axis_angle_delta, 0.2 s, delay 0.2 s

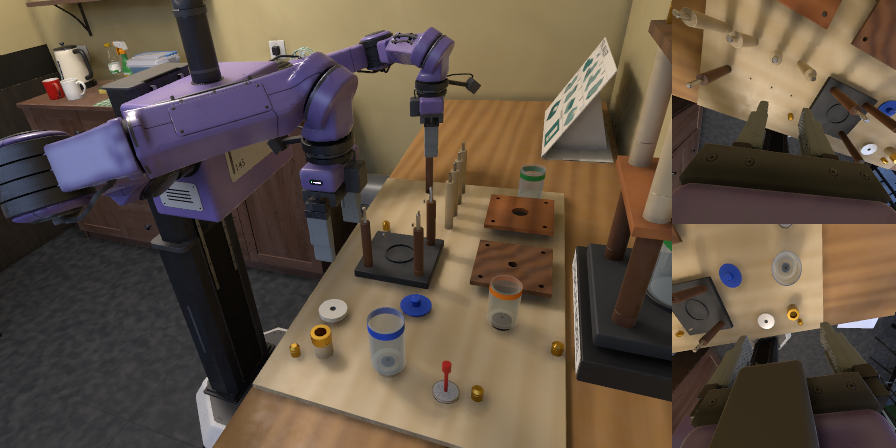R 447 -268 264, 0 0 -100, 0 -100 0, 94. L 480 187 208, 0 -1 -100, 24 -97 1, 42. Base. Camera 696 -769 627, -38 76 -53, 92 39 -10

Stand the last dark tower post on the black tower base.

right position: 0.0 0.0 0.0
left position: -1.9 8.2 -1.5; rotation: 0.00 0.01 1.00 53.1
base: 0.0 0.0 0.0
